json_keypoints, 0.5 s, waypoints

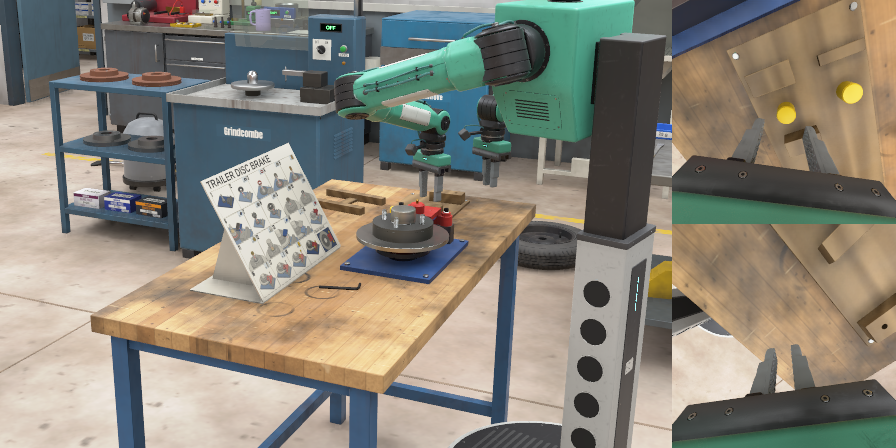R 341 -217 107, -2 2 -100, 94 -33 -2, 19. L 452 -82 79, 0 2 -100, 96 -29 -1, 50. Base. Camera -921 2082 806, 59 -75 -30, -78 -62 0
{"right": {"points": [342.9, -219.0, 226.9, 322.6, -210.7, 107.3, 359.0, -223.4, 106.5]}, "left": {"points": [452.9, -83.9, 198.5, 485.8, -92.1, 78.2, 419.1, -72.1, 78.8]}, "base": [0.0, 0.0, 0.000]}

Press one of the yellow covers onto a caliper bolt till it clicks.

{"right": {"points": [343.6, -218.2, 227.4, 323.3, -210.6, 107.8, 359.9, -222.9, 107.0]}, "left": {"points": [451.7, -84.3, 181.6, 485.3, -93.0, 61.5, 418.3, -73.7, 61.6]}, "base": [0.1, 0.0, 0.000]}
